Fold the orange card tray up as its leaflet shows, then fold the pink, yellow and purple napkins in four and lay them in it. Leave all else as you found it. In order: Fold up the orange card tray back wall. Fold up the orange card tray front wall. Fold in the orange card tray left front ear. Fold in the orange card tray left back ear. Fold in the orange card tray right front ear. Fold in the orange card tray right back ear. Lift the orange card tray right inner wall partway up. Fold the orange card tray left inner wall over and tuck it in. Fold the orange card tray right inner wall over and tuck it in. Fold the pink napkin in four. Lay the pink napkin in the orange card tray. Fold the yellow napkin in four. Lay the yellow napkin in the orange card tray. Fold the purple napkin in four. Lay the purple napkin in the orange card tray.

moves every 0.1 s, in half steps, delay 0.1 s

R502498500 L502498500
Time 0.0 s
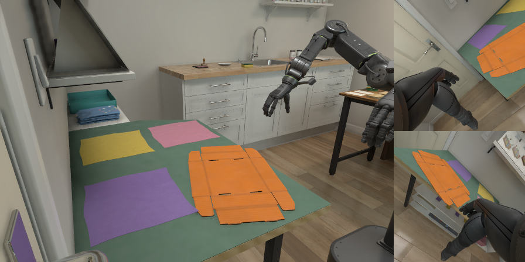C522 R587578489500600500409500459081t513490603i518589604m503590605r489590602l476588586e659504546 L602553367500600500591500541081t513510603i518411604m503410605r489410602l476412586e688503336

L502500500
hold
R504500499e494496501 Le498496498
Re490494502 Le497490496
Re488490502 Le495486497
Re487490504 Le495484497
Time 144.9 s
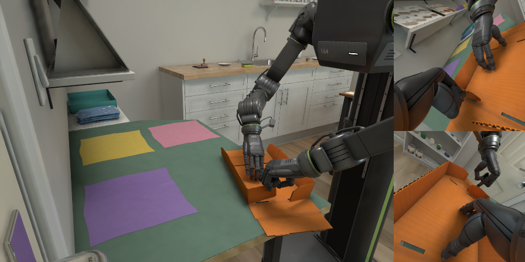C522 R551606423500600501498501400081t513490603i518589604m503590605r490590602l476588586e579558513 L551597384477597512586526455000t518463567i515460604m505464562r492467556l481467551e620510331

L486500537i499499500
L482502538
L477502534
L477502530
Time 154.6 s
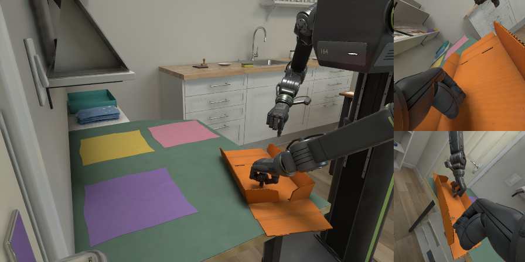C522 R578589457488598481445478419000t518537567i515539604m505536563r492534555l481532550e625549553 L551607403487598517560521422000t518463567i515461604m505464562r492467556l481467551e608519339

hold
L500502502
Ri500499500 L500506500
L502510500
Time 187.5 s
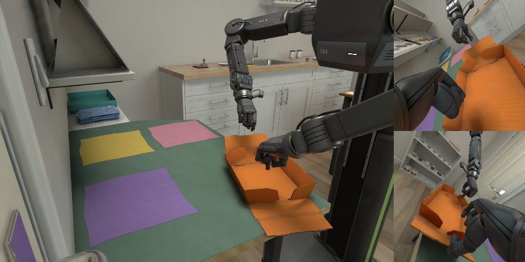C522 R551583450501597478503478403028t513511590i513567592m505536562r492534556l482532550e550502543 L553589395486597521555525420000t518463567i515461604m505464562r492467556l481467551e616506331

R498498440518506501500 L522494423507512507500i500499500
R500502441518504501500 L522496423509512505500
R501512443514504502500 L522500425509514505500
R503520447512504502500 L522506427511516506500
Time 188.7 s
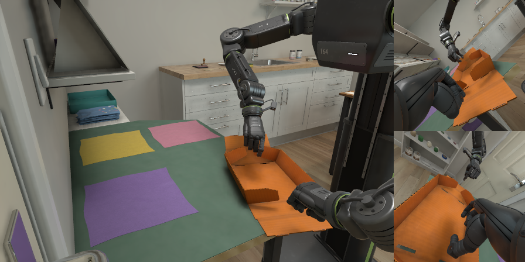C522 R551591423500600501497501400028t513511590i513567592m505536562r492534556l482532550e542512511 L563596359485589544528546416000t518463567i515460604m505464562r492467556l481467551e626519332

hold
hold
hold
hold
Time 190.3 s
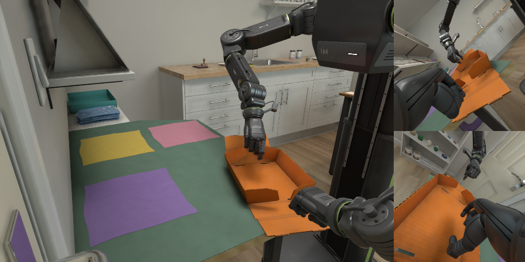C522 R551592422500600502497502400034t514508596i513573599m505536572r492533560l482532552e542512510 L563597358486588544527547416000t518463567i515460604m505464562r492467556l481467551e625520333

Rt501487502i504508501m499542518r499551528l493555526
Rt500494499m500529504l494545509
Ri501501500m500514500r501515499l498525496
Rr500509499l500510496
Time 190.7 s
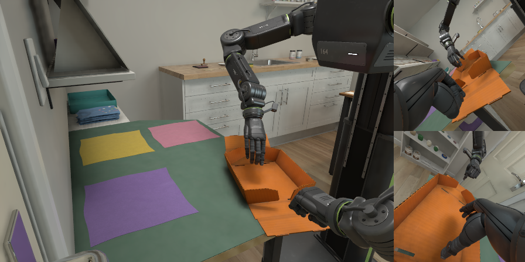C522 R551592422500600502497502400081t514491604i517588605m503583606r490581604l476578590e542512510 L563597358486588544527547416000t518463567i515460604m505464562r492467556l481467551e625520333

Rt499499500
hold
hold
Lt500500501
Lt499501513i498489503
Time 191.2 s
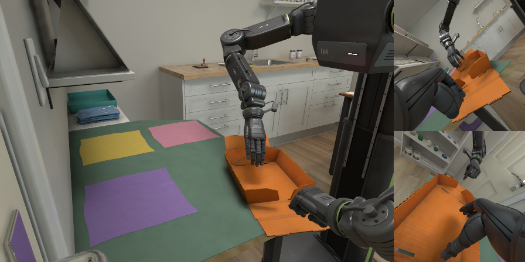C522 R551592422500600502497502400081t512489603i518589604m503590606r490590603l477586587e542512510 L563597358486588544527547416000t518463567i515460604m505464562r492467556l481467551e625520333

Lt497514531i497470504
Lt496538535i498459501
Lt496543524i499463497l501500499
Lt498535508i501477496
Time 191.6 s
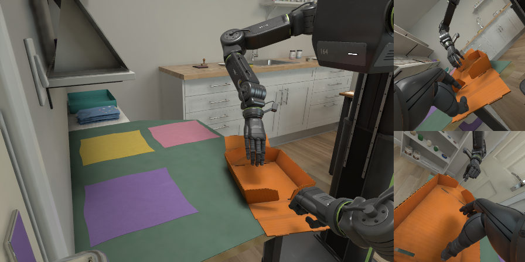C522 R551592422500600502497502400081t512489603i518589604m503590606r490590603l477586587e542512510 L563597358486588544527547416025t514483602i512427608m505464562r492467556l481467551e625520333

Lt499518498
hold
hold
hold
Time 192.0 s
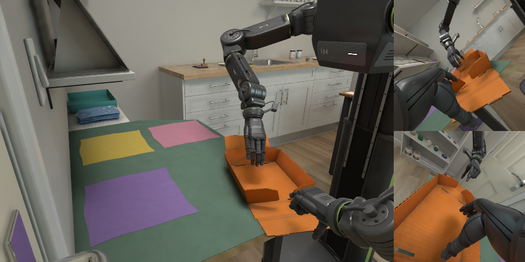C522 R551592422500600502497502400081t512489603i518589604m503590606r490590603l477586587e542512510 L563597358486588544527547416059t513509603i513411604m505464562r492467555l482467550e625520333

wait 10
R500502502 L502502502t500494501i500507501
R500506502 L503506504t500490498i499512496
R502512502 L501512504t500486494i499516490
R502514502 L501516504t500485487i500513487
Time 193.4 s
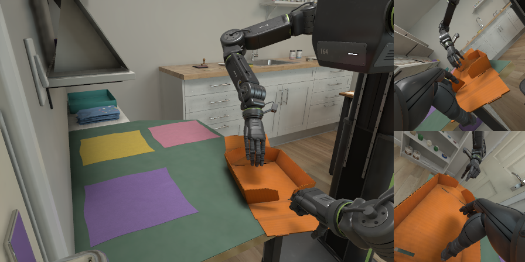C522 R551593422500600502497502400081t512489603i518589604m503590606r490590603l477586587e542513510 L563598358486588544527547416048t513503603i513422603m505464562r492467555l482467550e625520333

R502518502 L501518504t500488489i501509491
R501518504 L501518504t500497499i501501500
R503518504502500500500 L501518504500500500500t500492500i501507499m500500498r500499498l500499499
R502518502 L503518504t500499499i500498500m500499500r500499500l500500501
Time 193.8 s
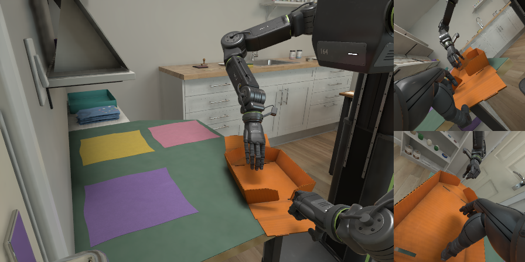C522 R551596422500600502497502400081t512489603i518589604m503590606r490590603l477586587e543515509 L563601358486588544527547416030t513491594i513431594m505464562r492467555l482467550e624523335

R502518502 L503518504t500493496i500506497m500500499r500500499l500500499
R500518502 L501520504t499505498i499498498m500500501r500500501l500500501
R500518502 L501520504t500501498i500500499
R500518502 L501518506
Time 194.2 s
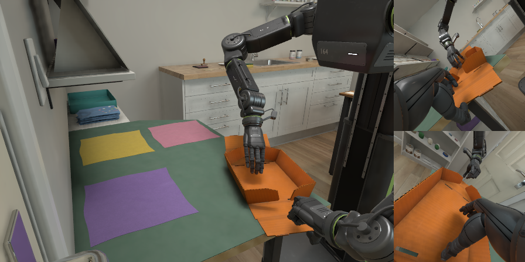C522 R551599422500600503497503400081t512489603i518589604m503590606r490590603l477586587e543516508 L563605358486588545527547416026t513488592i513435591m505464562r492466555l482467550e622525336

R500518502 L501518506
R502518502 L501518504
R502518502 L501518504
R503518504 L503518504
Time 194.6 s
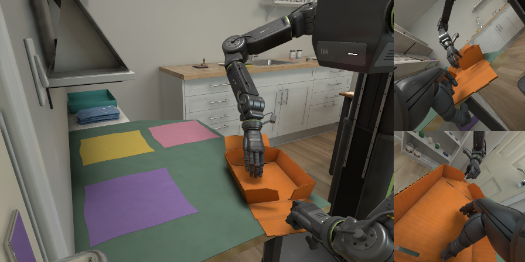C522 R551603422500600503497503400081t512489603i518589604m503590606r490590603l477586587e544519507 L563608359486588545527547416027t513488590i513434591m505464562r492466555l482467550e620528339

R503514504 L503516504
R502512502 L501512504
hold
hold
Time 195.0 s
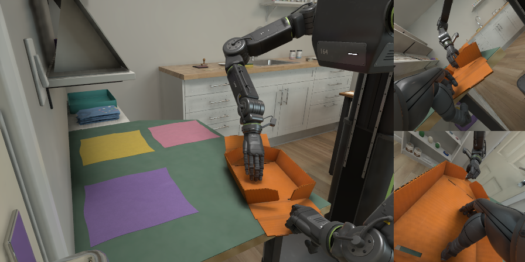C522 R551605422500600503496503400081t512489603i518589604m503590606r490590603l477586587e545521507 L563611359486588545527547416027t513488590i513434591m505464562r492466555l482467550e619530341

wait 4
L502496502
hold
L503496504
hold
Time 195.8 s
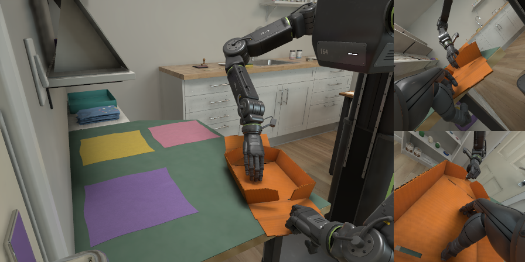C522 R551606422500600503496503400081t512489603i518589604m503590606r490590603l477586587e545521507 L563611359486588545527547416027t513488590i513434591m505464562r492466555l482467550e619531341

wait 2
R501500504
R501504504
R501510504
R502512502
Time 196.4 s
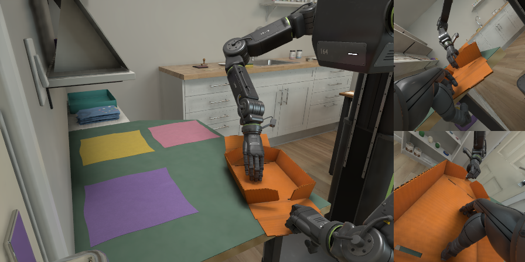C522 R551606422500600503496503400081t512489603i518589604m503590606r490590603l477586587e545521507 L563611359486588545527547416027t513488590i513434591m505464562r492466555l482467550e619530341

R503514504
hold
R500510502
hold
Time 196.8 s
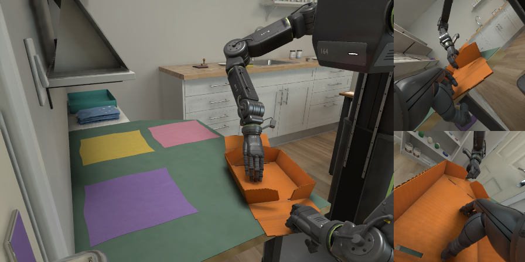C522 R551606422499600501497501400081t512489603i518589604m503590604r490590603l477586587e545522507 L563611359486588544527547416027t513488590i513434591m505464562r492466555l482467550e619531341

R502510502
hold
hold
L498498512
L496498523
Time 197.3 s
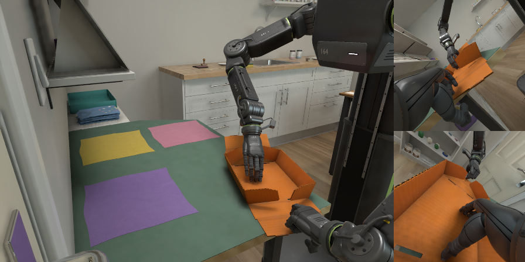C522 R551606422499600500496500400081t512489603i518589604m503589604r490590603l477586587e545522507 L563611359486588544527547416027t513488590i513434591m505464562r492466555l482467550e619531341

Rm500501502 L495500533
R503512504 L495498533502498500500
L497494531
L496486525500498498500
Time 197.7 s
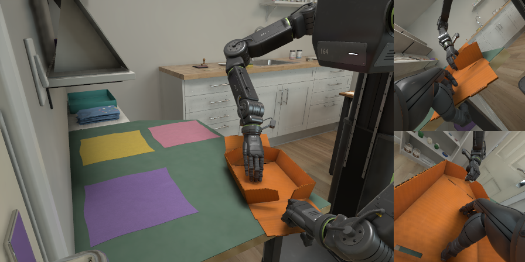C522 R551606422499600500496500400081t512489603i518589604m504589605r490590603l477586587e545522508 L562611365486588545527547416027t513488590i513434591m505464562r492466555l482467550e619530340

R502512502 L497478517498500498500
L498470511
L499466506498500500500
L501464506498500498500
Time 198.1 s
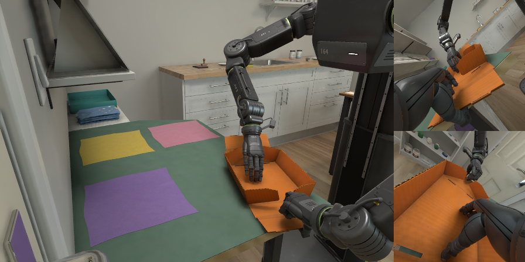C522 R551606422499600500496500400081t512489603i518589604m504589605r490590603l477586587e545522508 L562607367486589544528546416027t513488590i513434591m505464562r492466555l482467550e621527338

L499464508496500499500
L500464510
Rm499502501 L500464512498500498500
L498466512498500498500
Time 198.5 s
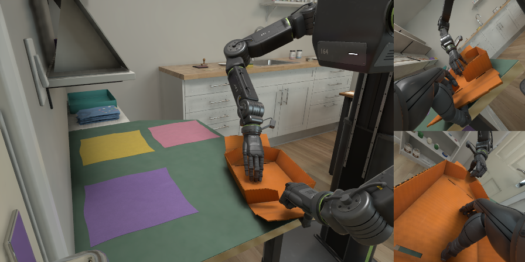C522 R551606422499600500496500400081t512489603i518589604m504589605r490590603l477586587e545522508 L562601369487590542528544415027t513488591i513434591m505464562r492466555l482467550e624523334

L499466516496500499500
L497468519
L497468521
L497470521498500498500
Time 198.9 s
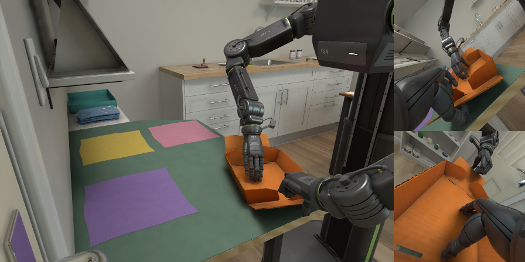C522 R551606422499600500497500400081t512489603i518589604m503589605r490590603l477586587e545522508 L561596371487591540529542414027t513488591i513434591m505464562r492466555l482467550e626518332

Rm499503501 L496472523
L496472525496500499500
L496474527496500499500
L497476529
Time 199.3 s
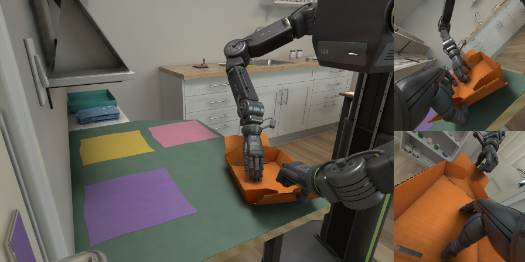C522 R551606422499600500497500400081t512489603i518589604m503589605r490590603l477586587e545522508 L561591375488592538529540413027t513488591i513434591m505464562r492466555l482467550e627515331

L495478529498500498500
L495480531498500498500
L495482531496500499500
L495484533
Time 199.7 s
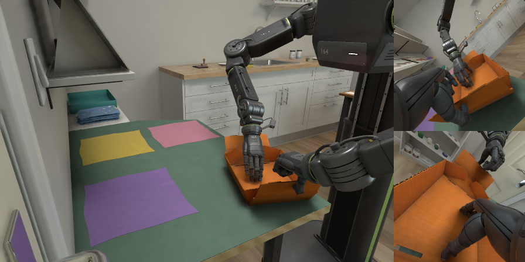C522 R551606422499600500497500400081t512489603i518589604m503589605r490590603l477586587e545522508 L560588380489593536529538412027t513488591i513434591m505464562r492466555l482467550e627513330

L495486533496500499500
L496488535
Rm499504500 L496490535498500498500t500499499
L496494535498500498500
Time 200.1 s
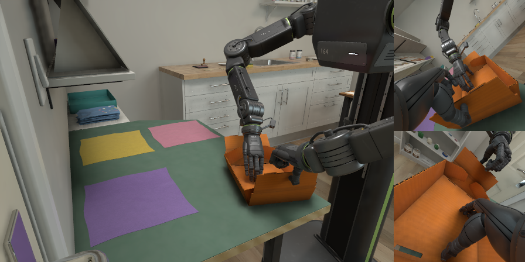C522 R551606422499600500497500400081t512489603i518589604m503589605r490590603l477586587e545522508 L559586386489593534530536411027t513488591i513434591m505464562r492466555l482467550e626512330

L494496536
L494496536
hold
L500498512
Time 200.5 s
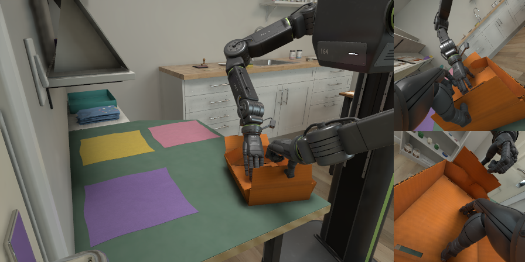C522 R551606422499600500497500400081t512489603i518589604m503590605r490590603l477586587e545522508 L558585392490594533530535411027t513488590i513434591m505464562r492466555l482467550e624512330

Lt501499500
L500500502t501500500
hold
hold
L503502491
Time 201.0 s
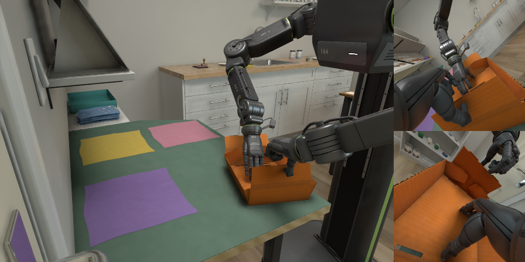C522 R551606422499600500497500400081t512489603i518589604m503590605r490590603l477586587e545522508 L558585393490594533530535411027t514488590i513434591m505464562r492466555l482467550e623512331

L505502479t501500500
Rm499503501 L506506463500502502500
L508510450502502502500
L509516444505500503500t501500500
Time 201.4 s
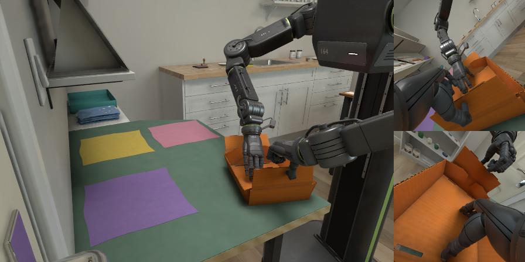C522 R551606422499600500497500400081t512489603i518589604m503590605r490590603l477586587e545522508 L559585388489594533529535411027t514488590i513434591m505464562r492466555l482467550e624512330

L508520442505500503500t501500500
L509526444505500503500
L509530448504500501500
L510530450506500501500
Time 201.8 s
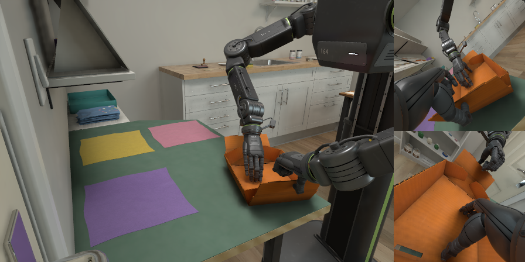C522 R551606422499600500497500400081t512489603i518589604m503590605r490590603l477586587e545522508 L560589379488592536528538412027t515488590i513434591m505464562r492466555l482467550e627513330

L510524450506502501500t499500500
L512508449504504501500t498500500e496500501
L514490449502506502500
L515484447500508502500
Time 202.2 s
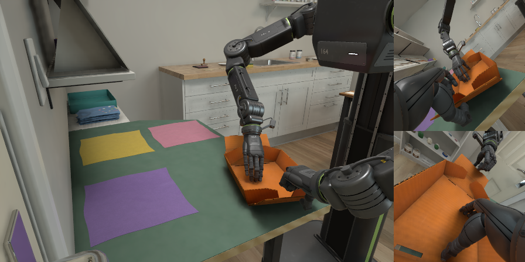C522 R551606422499600500497500400081t512489603i518589604m503590605r490590603l477586587e545522508 L562592370488591540526542413027t514488590i513434591m505464562r492466555l482467550e627516331

L519486444500508500500
L523492443500508500500
L523494443500506500500
L523496443500506500500
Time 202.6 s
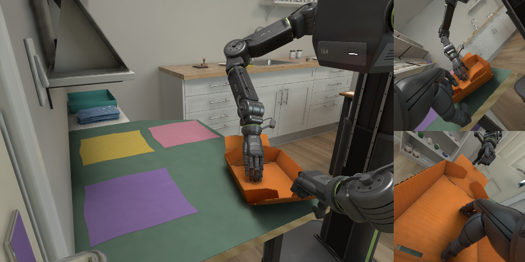C522 R551606422499600500497500400081t512489603i518589604m503590605r490590603l477586587e545522508 L565590360489591541522542412027t513488590i513434591m505464562r492466555l482467550e628514330

L523496445500506498500
L521498454500506498500
L516498465
L508500478
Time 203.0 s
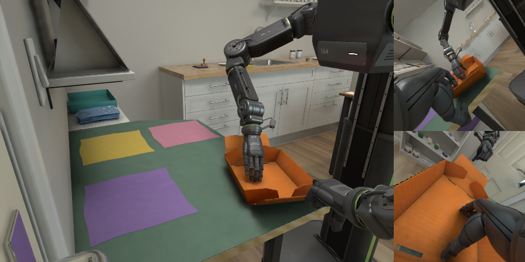C522 R551606422499600500497500400081t512489603i518589604m503590605r490590603l477586587e545522508 L569589351491591541520542411027t513488590i513434591m505464562r492466555l482467550e629514330

L505500491500502500500
hold
hold
Rm499504500
hold
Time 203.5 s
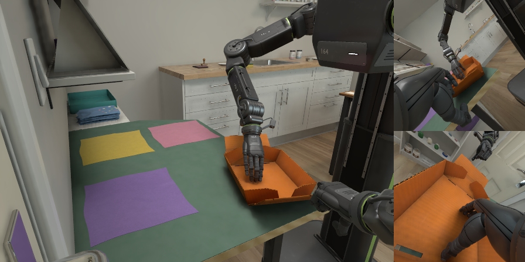C522 R551606422499600500497500400081t512489603i518589604m503590605r490590603l477586587e545522508 L570589349491591541518542411027t513488590i513434591m505464562r492466555l482467550e628514330

hold
L498500498
L498502498
hold
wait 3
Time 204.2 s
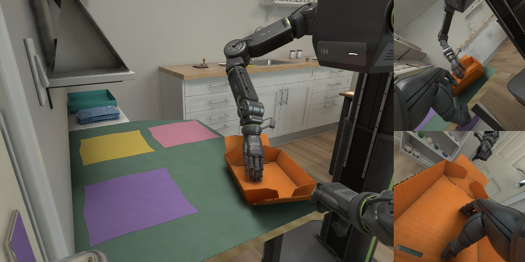C522 R551606422499600500497500400081t512489603i518589604m503590605r490590603l477586587e545522508 L569589349491591541518542411027t513488590i513434591m505464562r492466555l482467550e628514330

Rm500504501 Lt500501503i500497504m500500503r500500501
Lt502507509i500490511m499497517r500502510l501502504
Lt500514513i502482513m499480536r499494531l501500521
Lt500519510i503484508m499454538r498467545l498480538
Lt501516505i503490502m499455526r498445536l493451533
Rm499504500 Lt499509500i502498500m499468508r499456518l493447515
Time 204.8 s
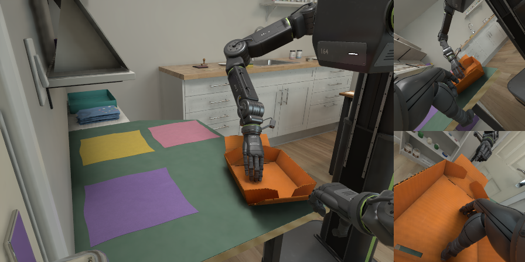C522 R551606422499600500496500400081t512489603i518589604m504590605r490590603l477586587e545522508 L569589349491591541518542411057t514501603i515415605m504447597r491461586l483467572e628514330

Lt499504499i502497499m500484500r500475501l497466500
Lr500488498l500487496
Li501498500m500495500l501496498
Ll500496498
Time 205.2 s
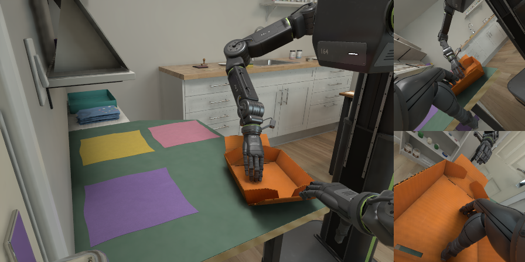C522 R551606422499600500496500400081t512489603i518589604m504590605r490590603l477586587e545522508 L569589349491591541518542411081t513510603i517411604m504412605r490415603l476416588e628514330

hold
hold
L500504500t500491502i500507502m500503500r500503500l500504502
L500508502t500486501i500512501m500509499r500509500l500509505
